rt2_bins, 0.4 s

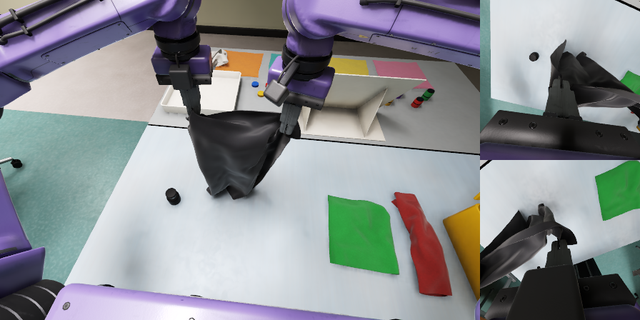R 435 -58 377, 1 0 -100, -30 -95 0, 2. L 468 141 376, 1 0 -100, 10 -99 0, 3. Base. Head 6 54. Camera 123 8 682, 58 6 -81, 10 -100 0

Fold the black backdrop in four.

0 102 104 178 127 129 159 250 88 123 178 128 128 116 251 128 128 128 128 128
